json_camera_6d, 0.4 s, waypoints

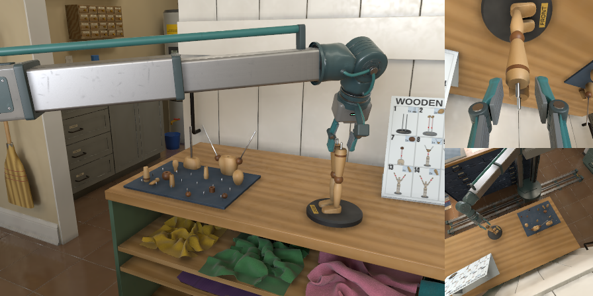R 284 -10 934, 1 73 68, -100 2 0, 36. Base. Camera 474, -2 -95 -30
{"arm": {"position": [0.284, -0.010, 0.934], "rotation": [0.014, 0.679, -0.734, -1.000, 0.016, -0.004], "gripper": 0.036}, "base": [0.000, 0.000, 0.000]}

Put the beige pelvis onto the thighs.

{"arm": {"position": [0.271, -0.054, 0.931], "rotation": [-0.003, 0.679, -0.734, -1.000, 0.011, 0.014], "gripper": 0.073}, "base": [0.000, 0.000, 0.000]}
